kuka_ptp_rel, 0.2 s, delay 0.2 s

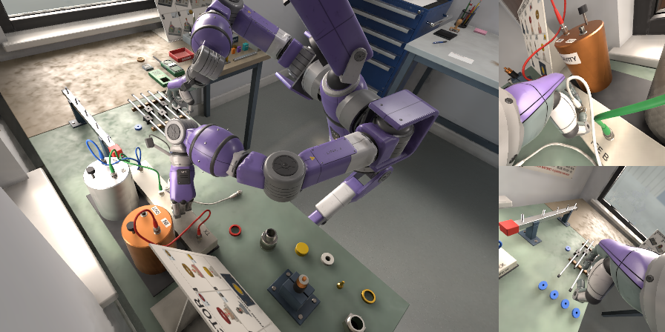R joints 158 45 -116 115 -100 102 -53, 516 -239 162, 0 0 -100, 44 -90 0, 13, tips 17 27 106, 17 67 108, 6 44 74, -10 41 66. L joints 118 3 -87 65 50 -112 140, 631 36 40, 18 -3 -98, -16 -99 0, 10, tips 17 -29 107, 17 -65 108, 7 -43 74, -10 -40 67. Torso joints 273. Base. Camera 713 503 720, -38 -57 -73, -88 45 11

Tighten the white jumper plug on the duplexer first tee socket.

R: PTP_REL {A1 -0.02, A2 0.12, A3 -0.03, A4 -0.01, A5 -0.07, A6 -0.07, A7 -0.10}
R: GRIP(13.1)
L: PTP_REL {A1 -0.01, A2 -0.16, A3 -0.01, A4 -0.22, A5 -0.05, A6 0.01, A7 -0.06}
L: GRIP(10.3)
